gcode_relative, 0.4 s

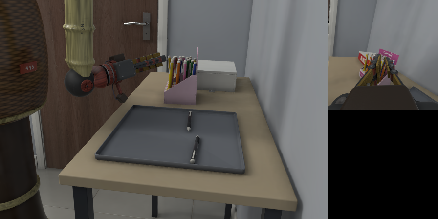R 485 266 154, 45 89 11, 84 -46 30, 14. Base. Camera 893 -656 347, -36 87 -34, 92 39 2

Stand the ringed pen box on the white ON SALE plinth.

G91 G1 X-0.3 Y-17.9 Z1.2 A-4.9 B-24.6 C7.6 S14.4
